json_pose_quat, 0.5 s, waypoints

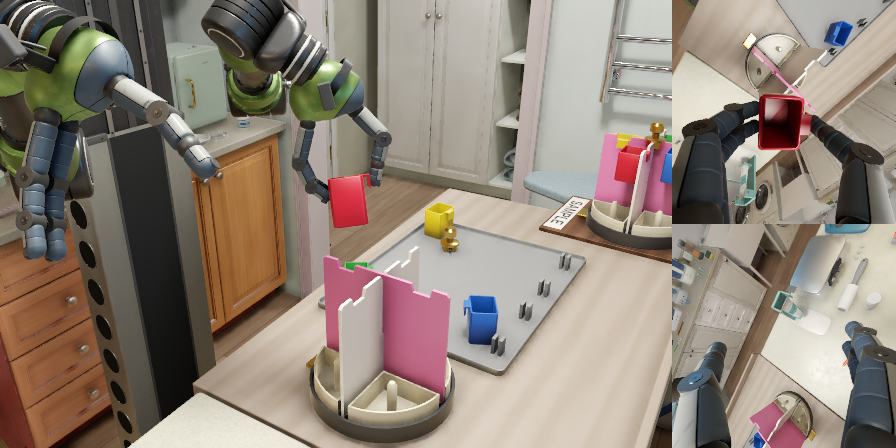R 631 -432 443, 65 -21 -73, -68 -59 -44, 126, tips 0 -75 146, 12 74 147, -12 74 147. L 572 -87 337, 22 8 -97, 69 69 21, 48, tips 0 33 145, 12 -32 147, -12 -33 147. Base. Camera 1049 -656 629, -60 68 -43, 76 65 -3
{"right": {"position": [0.631, -0.432, 0.443], "rotation": [0.069, -0.814, 0.447, -0.364], "gripper": 0.126, "thumb": [0.000, -0.075, 0.146], "index": [0.012, 0.074, 0.147], "middle": [-0.012, 0.074, 0.147]}, "left": {"position": [0.572, -0.087, 0.337], "rotation": [0.085, 0.385, 0.915, 0.081], "gripper": 0.048, "thumb": [0.000, 0.033, 0.145], "index": [0.012, -0.032, 0.147], "middle": [-0.012, -0.033, 0.147]}, "base": [0.000, 0.000, 0.000]}

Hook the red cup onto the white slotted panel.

{"left": {"position": [0.584, -0.125, 0.239], "rotation": [-0.046, 0.655, 0.743, 0.130], "gripper": 0.034, "thumb": [0.000, 0.018, 0.142], "index": [0.012, -0.020, 0.144], "middle": [-0.012, -0.020, 0.145]}}
